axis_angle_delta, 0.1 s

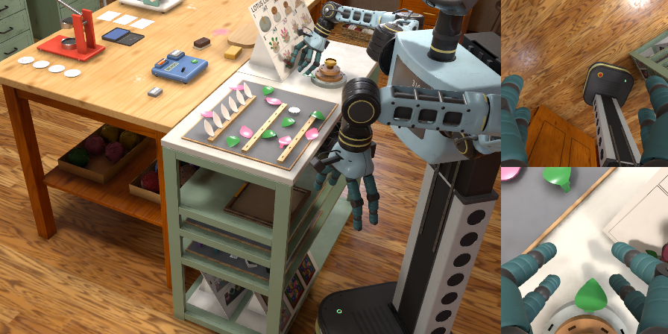R 145 -700 940, 47 1 -88, 9 -100 3, 51, tips 19 -34 131, 19 34 131, -19 34 131, -19 -34 131. L 429 349 1190, 0 0 -100, 24 -97 0, 112, tips 19 66 131, 19 -66 131, -19 -66 131, -19 66 131. Base. Camera 855 1163 1918, -22 -78 -59, -97 25 3

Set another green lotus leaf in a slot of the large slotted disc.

right position: 5.6 2.2 0.6; rotation: -0.19 0.45 0.87 13.8; gripper: 5.2; thumb: 0.0 0.0 0.0; index: 0.0 0.0 0.0; middle: 0.0 0.1 0.0; ring: 0.0 -0.1 0.0
left position: 0.1 0.0 0.0; rotation: -0.24 0.97 0.02 0.1
base: 0.0 0.0 0.0
